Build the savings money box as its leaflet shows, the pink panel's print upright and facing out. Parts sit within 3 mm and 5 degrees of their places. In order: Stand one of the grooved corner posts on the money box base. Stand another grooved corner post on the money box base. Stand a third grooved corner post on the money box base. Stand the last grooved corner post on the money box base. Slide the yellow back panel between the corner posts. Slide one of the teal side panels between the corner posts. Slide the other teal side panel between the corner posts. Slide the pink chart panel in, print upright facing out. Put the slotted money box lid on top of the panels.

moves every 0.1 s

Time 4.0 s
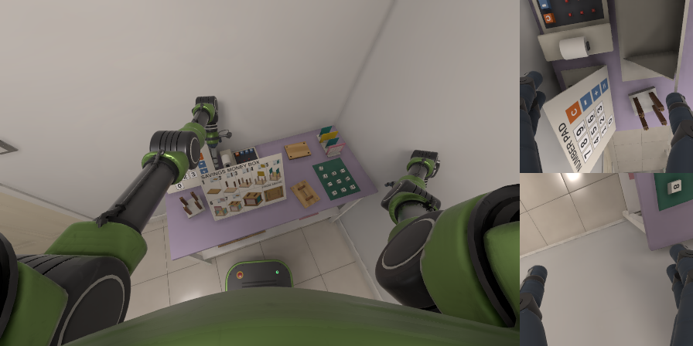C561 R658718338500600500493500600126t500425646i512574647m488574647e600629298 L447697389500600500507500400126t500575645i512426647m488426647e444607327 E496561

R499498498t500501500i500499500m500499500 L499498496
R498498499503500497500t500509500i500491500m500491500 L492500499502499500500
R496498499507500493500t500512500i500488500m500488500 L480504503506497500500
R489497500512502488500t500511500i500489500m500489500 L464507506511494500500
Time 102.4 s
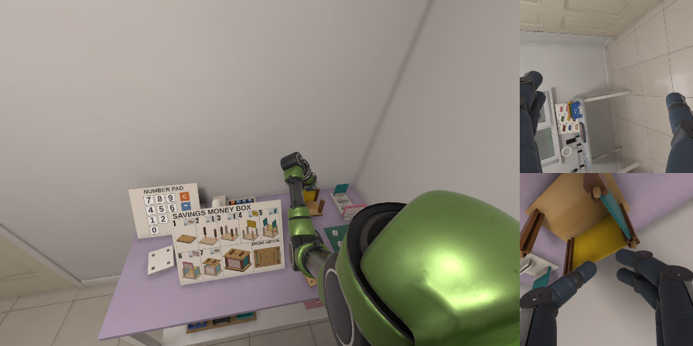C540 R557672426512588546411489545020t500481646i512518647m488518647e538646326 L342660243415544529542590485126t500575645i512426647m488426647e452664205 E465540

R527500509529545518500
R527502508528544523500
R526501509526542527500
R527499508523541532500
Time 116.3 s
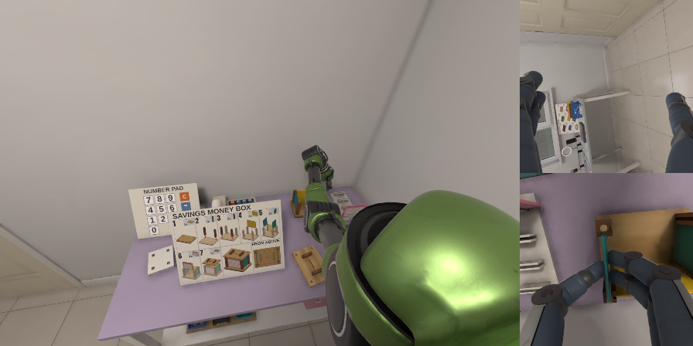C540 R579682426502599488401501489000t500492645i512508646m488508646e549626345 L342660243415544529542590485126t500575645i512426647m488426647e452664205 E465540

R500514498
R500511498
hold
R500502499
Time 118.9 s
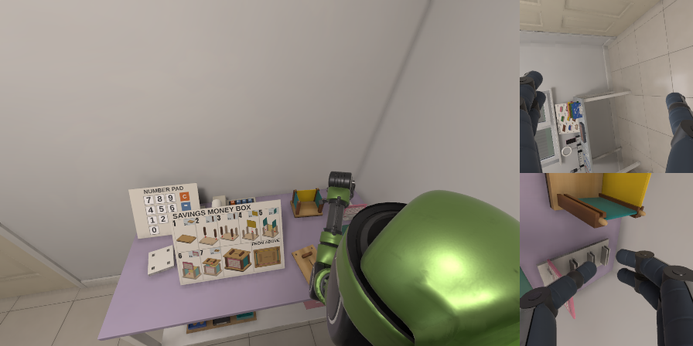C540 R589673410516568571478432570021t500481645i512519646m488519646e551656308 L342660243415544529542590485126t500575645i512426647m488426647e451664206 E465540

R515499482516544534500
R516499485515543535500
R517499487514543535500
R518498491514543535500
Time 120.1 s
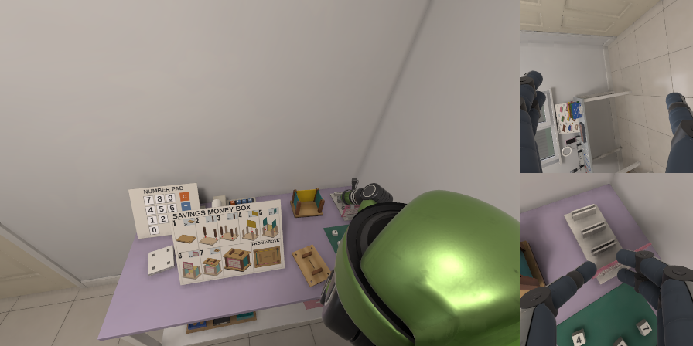C540 R608672407536575555592482465021t500481645i512519646m488519646e559657301 L342660243415544529542590485126t500575645i512426647m488426647e451664206 E465540

R522497508498544537500
R522497507497545535500
R522497507496546533500
R522499507497548531500
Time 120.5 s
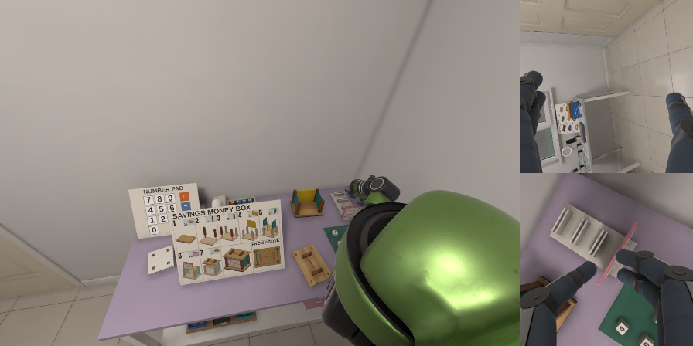C540 R616672409526590536564512424021t500481645i512519646m488519646e565653307 L342660243415544529542590485126t500575645i512426647m488426647e451664206 E465540

R521502507496548528500
R517507507490541525500
R513512506483531523500
R508515504479520519500
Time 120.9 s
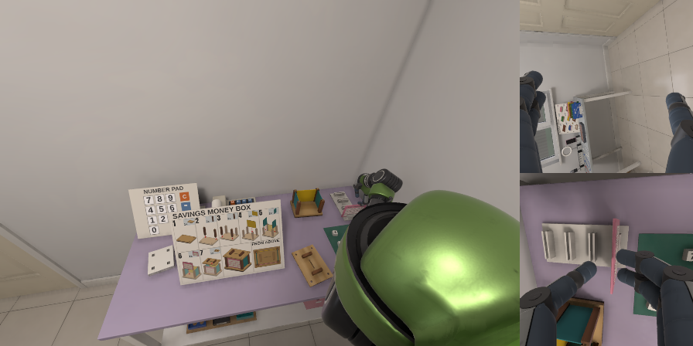C540 R621676411510598515521513403021t500481645i512519646m488519646e570647315 L342660243415544529542590485126t500575645i512426647m488426647e451664206 E465540

R505516502480511515500
R502511500487505509500
R500505499493502505500
hold
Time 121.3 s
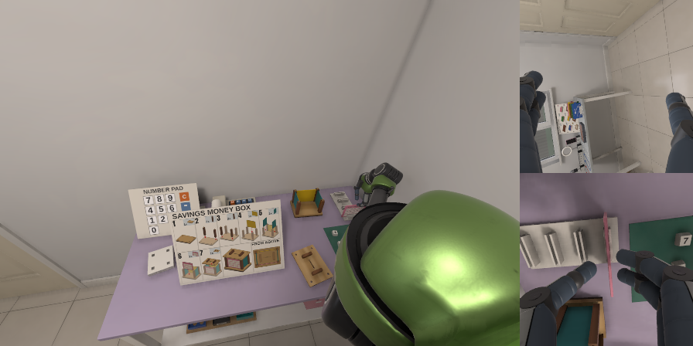C540 R621680411500600499513499401021t500481645i512519646m488519646e576638323 L342660243415544529542590485126t500575645i512426647m488426647e451664205 E465540

R500499498
hold
hold
R500505499
R500511499501500500500
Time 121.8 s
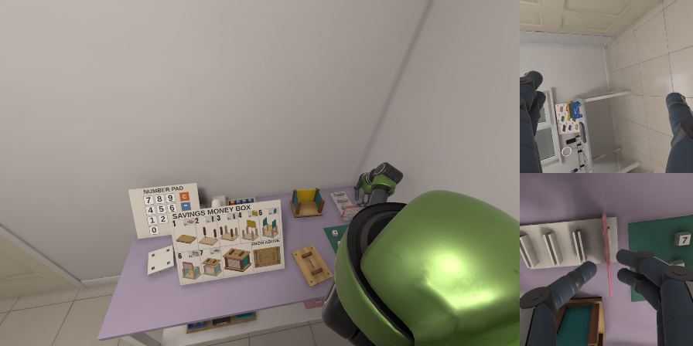C540 R622680411500600499513499401021t500481645i512519646m488519646e576638324 L342660243415544529542590485126t500575645i512426647m488426647e451664206 E465540

R499516498
R499517498
R500515498
R500512499
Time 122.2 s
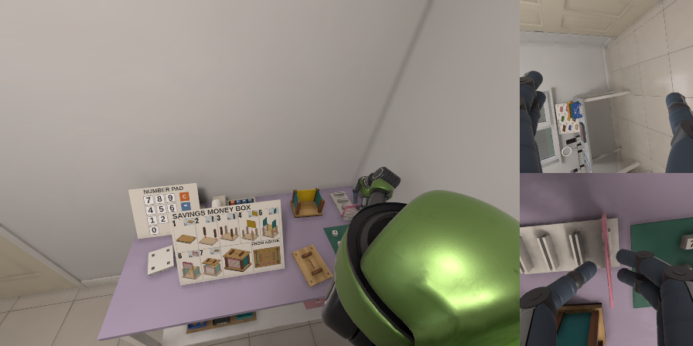C540 R621685411500600500513500401021t500481645i512519646m488519646e575639323 L342660243415544529542590485126t500575645i512426647m488426647e451664206 E465540

hold
hold
hold
hold
Rt500506500i500495500m500495500
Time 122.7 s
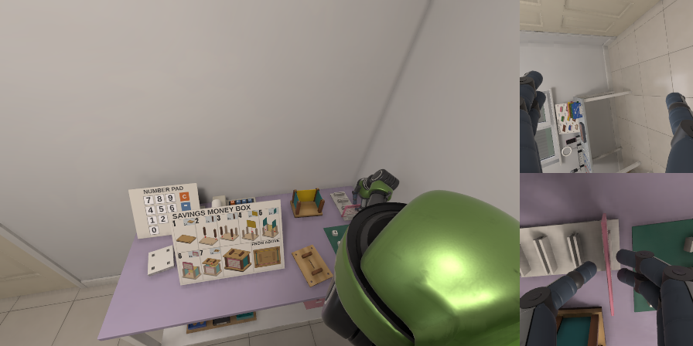C540 R621687411500600500513500401021t500481645i512519646m488519646e575639323 L342660243415544529542590485126t500575645i512426647m488426647e451664206 E465540

hold
Rt500507500m500495500
Rt500507499i500495500m500494499
Rt500508499i500494500m500494499
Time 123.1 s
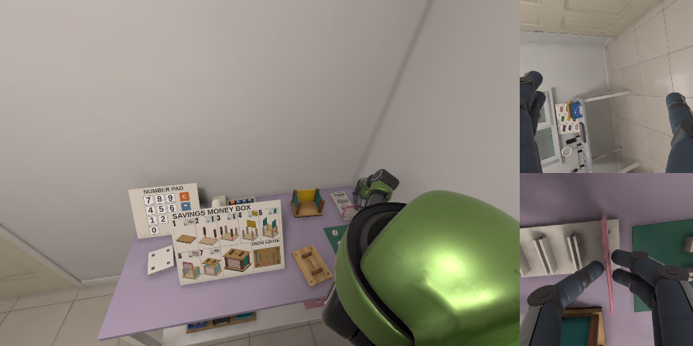C540 R621687411500600500513500401006t500490645i512513646m488512646e575639323 L342660243415544529542590485126t500575645i512426647m488426647e451664205 E465540

Ri500494499m500494499
Ri500493498m500494498
Rt500504499i500492498m500493499
Rt500506497i500492497m500493498
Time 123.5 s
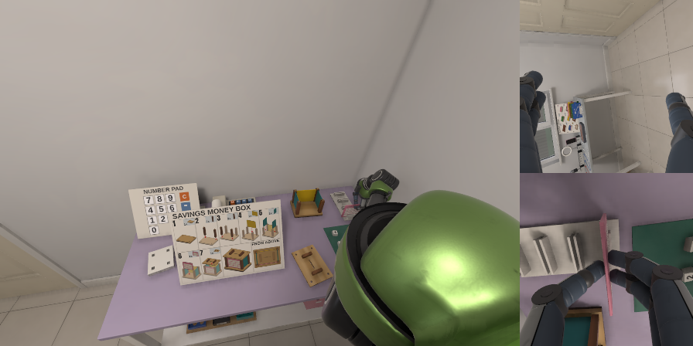C540 R621687411500600500513500401000t500491645i512509646m488509646e575639323 L342660243415544529542590485126t500575645i512426647m488426647e451664206 E465540

Rt500508496i500491496m500493498
Rt500510495i500491496m500491496
Rt500511494
Rt500512494
hold
R500497499
R500492499
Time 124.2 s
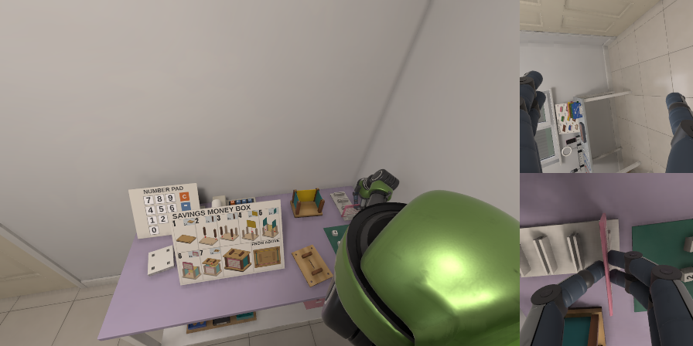C540 R621687411500600500513500401000t500492645i512508646m488508646e575639323 L342660243415544529542590485126t500575645i512426647m488426647e451664206 E465540

R500487499
R500482499
R500481499
R499481498
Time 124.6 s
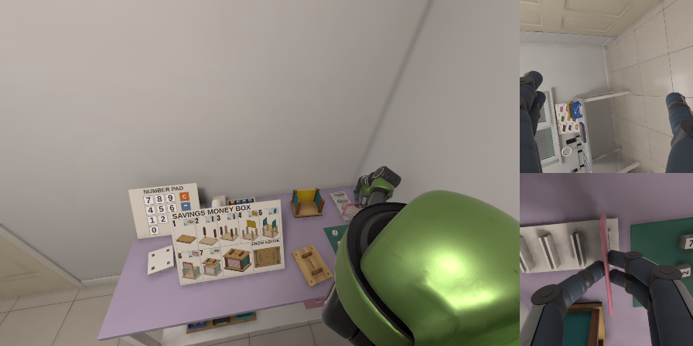C540 R622683411500600500513500401000t500492645i512508646m488508646e576639323 L342660243415544529542590485126t500575645i512426647m488426647e451664205 E465540

R500485499
hold
R500495499
hold
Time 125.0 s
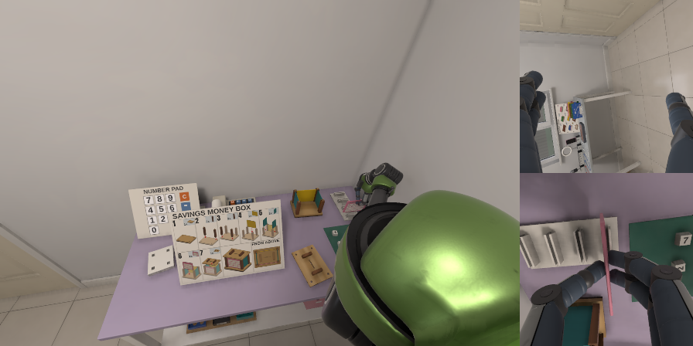C540 R622679411500600500513500401000t500492645i512508646m488508646e576638323 L342660243415544529542590485126t500575645i512426647m488426647e451664206 E465540

hold
hold
R491495494
R481490488
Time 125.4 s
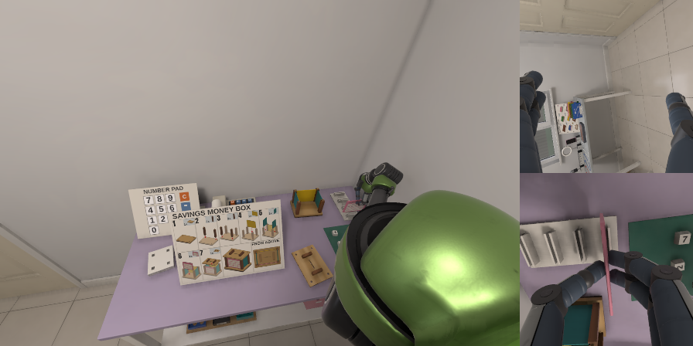C540 R620679411500600500513500401000t500492645i512508646m488508646e576639323 L342660243415544529542590485126t500575645i512426647m488426647e451664205 E465540

R468484481499500500500
R458479477
R447474474498500500500
R439471475498501500500
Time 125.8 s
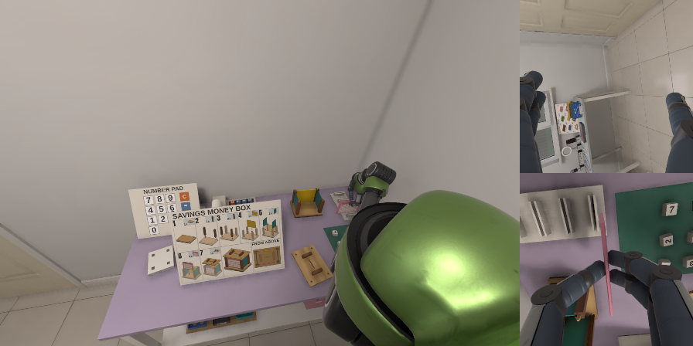C540 R607672404500600499513499401000t500492644i512508646m488508646e569645318 L342660243415544529542590485126t500575645i512426647m488426647e451664206 E465540

R433468484497501500500
R430466496
R431466513497501501500
R434469525
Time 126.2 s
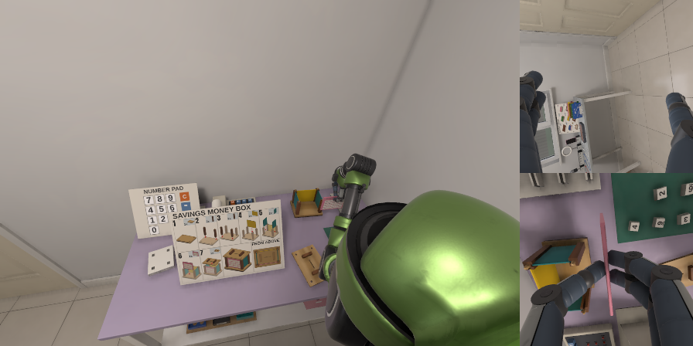C540 R585662403500600496512496401000t500492644i512508646m488508646e560649317 L342660243415544529542590485126t500575645i512426647m488426647e451664206 E465540

R441475532498501501500
R449483532498501501500
R462495525
R475505517
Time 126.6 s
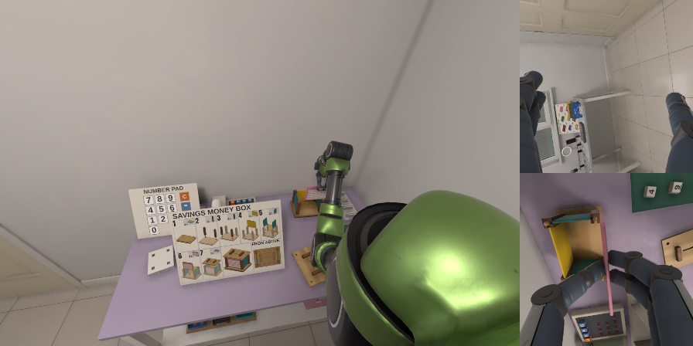C540 R569657413499600494511494401000t500492644i512508646m488508646e554644326 L342660243415544529542590485126t500575645i512426647m488426647e451664205 E465540

R487508509500500500500
R494505503
hold
hold
hold
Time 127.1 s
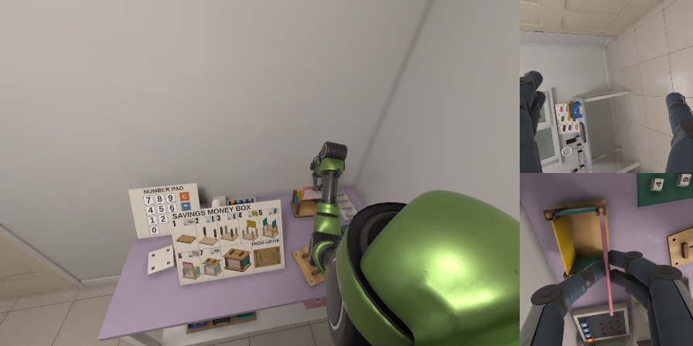C540 R567659415500600494511494401000t500492644i512508646m488508646e552644327 L342660243415544529542590485126t500575645i512426647m488426647e451664205 E465540

R499502499
R499505499
R499507498501500500500
R499507498
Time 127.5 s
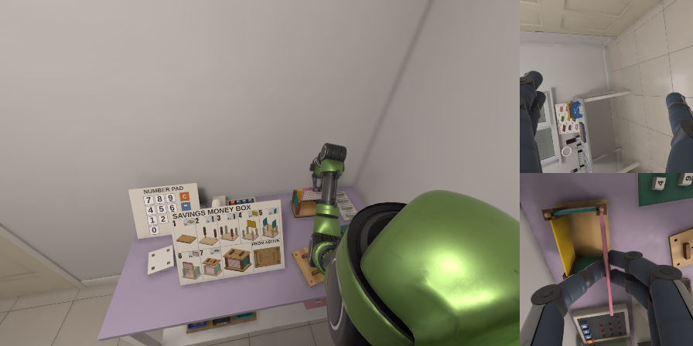C540 R566661415500600494511494401000t500492644i512508646m488508646e552645326 L342660243415544529542590485126t500575645i512426647m488426647e451664205 E465540

hold
hold
R499500499
hold
hold
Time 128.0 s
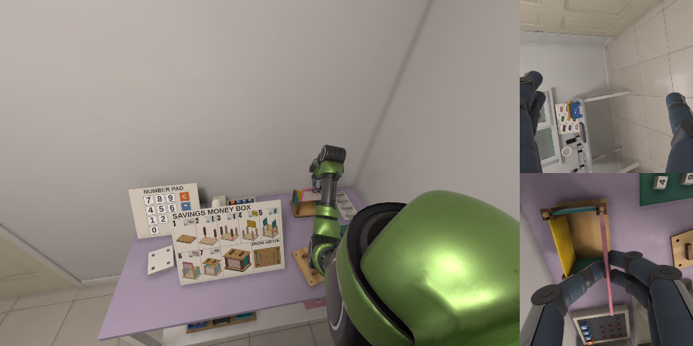C540 R566662415500600495511495401000t500492644i512508646m488508646e552645325 L342660243415544529542590485126t500575645i512426647m488426647e451664205 E465540

hold
hold
hold
R500498498
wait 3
R500499499
R500501499
R500503499
R500504499
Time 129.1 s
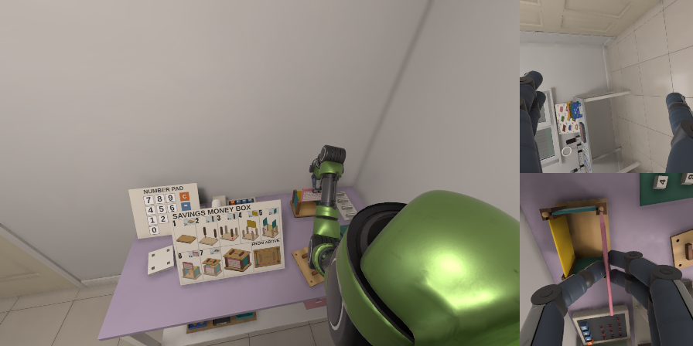C540 R566663415500600495511495401000t500492644i512508646m488508646e552645325 L342660243415544529542590485126t500575645i512426647m488426647e451664205 E465540

R500504499
R500504499
R500505498
R500505498
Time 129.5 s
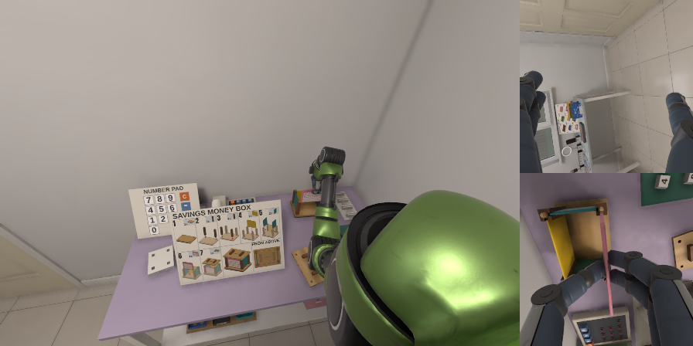C540 R566664415500600495511495401000t500492644i512508646m488508646e552646324 L342660243415544529542590485126t500575645i512426647m488426647e451664205 E465540

R500505498
hold
hold
hold
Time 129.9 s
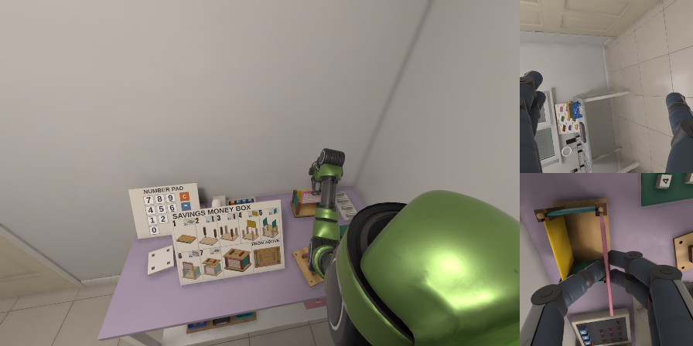C540 R566666414500600495511495401000t500492644i512508646m488508646e551646324 L342660243415544529542590485126t500575645i512426647m488426647e451664205 E465540

hold
R500504499
R500509499
R500515499
R500519499
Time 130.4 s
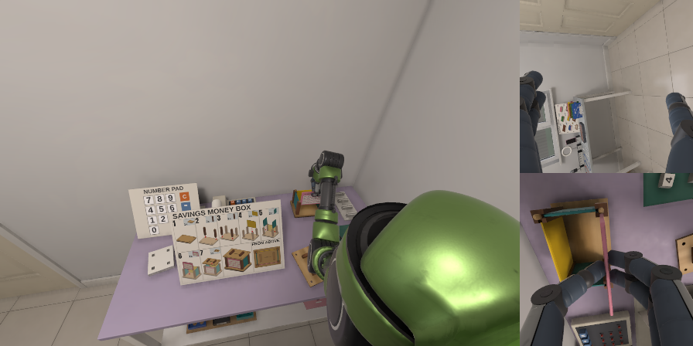C540 R566669415499600495511495401000t500492644i512508646m488508646e551647323 L342660243415544529542590485126t500575645i512426647m488426647e451664205 E465540

R500523499
R500526498
R500527498
R500526498
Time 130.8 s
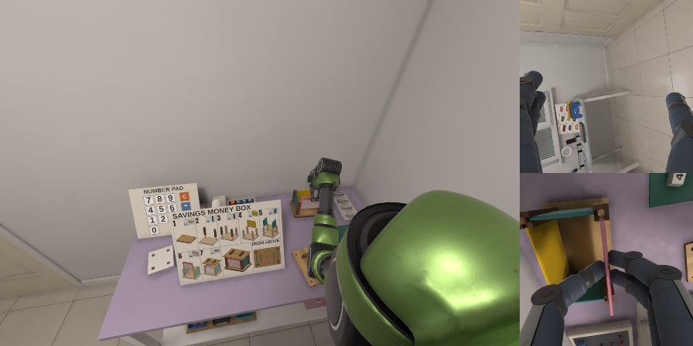C540 R566678414500600495511495401000t500492644i512508646m488508646e551649320 L342660243415544529542590485126t500575645i512426647m488426647e451664205 E465540

R500522499
R500519499
R500515499
R500511499
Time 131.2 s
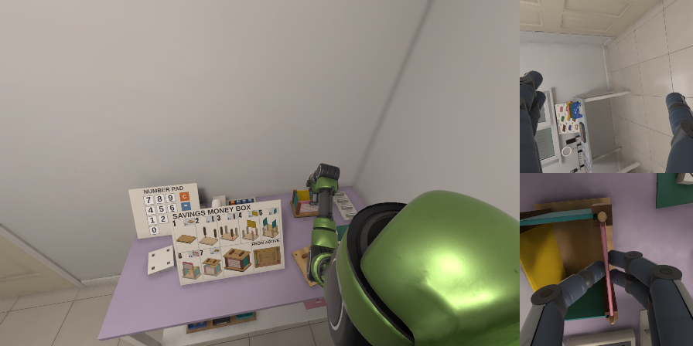C540 R566684415499600495511495401000t500492644i512508646m488508646e550650319 L342660243415544529542590485126t500575645i512426647m488426647e451664205 E465540

hold
R500502499
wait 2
Rt500501500i500498499m500498499
Rt500499500i500499500m500499500
Rt500499500i500501500m500501500
Rt500498500i500503500m500503500
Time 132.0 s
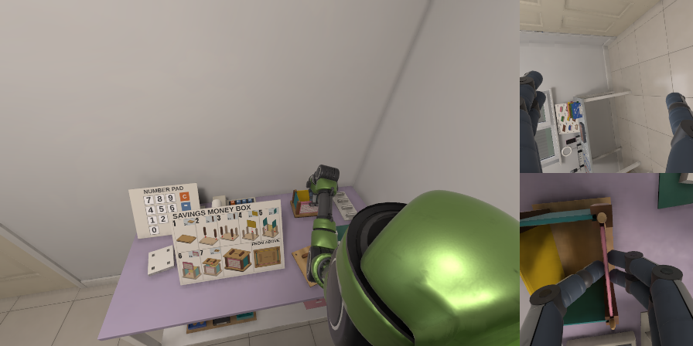C540 R566686415500600495511495401002t500490645i512509646m488509646e550650318 L342660243415544529542590485126t500575645i512426647m488426647e451664206 E465540

Rt500497500i500504500m500504500
Rt500491500i500509500m500509500
Rt500483500i500516500m500516500
Rt500477500i500523500m500523500
